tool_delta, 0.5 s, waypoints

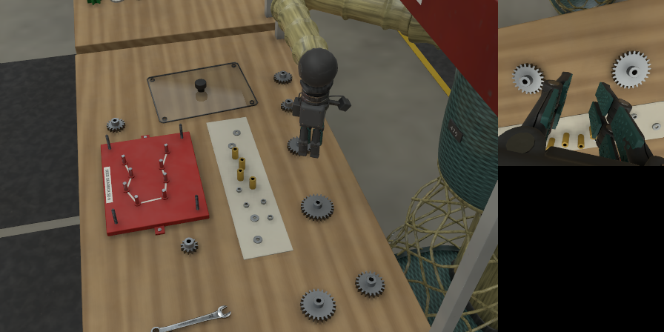R 158 968 1048, 1 100 0, -25 0 -97, 36. Base. Camera 1090, 0 71 71, 100 0 0

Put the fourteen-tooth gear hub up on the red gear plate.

R418363525500500549500 B500500500
